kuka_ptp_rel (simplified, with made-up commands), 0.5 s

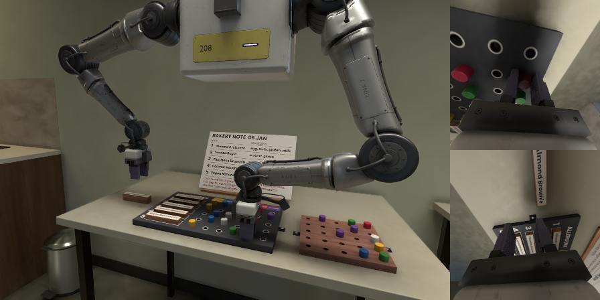R joints 0 82 -103 125 -18 -44 13, -30 -404 117, 0 0 -100, -100 -4 0, 39. L joints 13 26 -103 107 7 -79 12, 56 62 17, 0 0 -100, 100 3 0, 25. Torso joints 634. Camera 698 223 372, -92 -34 -16, -35 94 2

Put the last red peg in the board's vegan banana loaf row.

R: PTP_REL {A1 0.00, A2 -0.05, A3 0.00, A4 -0.02, A5 0.01, A6 -0.01, A7 -0.01}
L: PTP_REL {A1 0.16, A2 0.65, A3 0.14, A4 2.73, A5 0.05, A6 -2.08, A7 0.05}
L: GRIP(29.3)
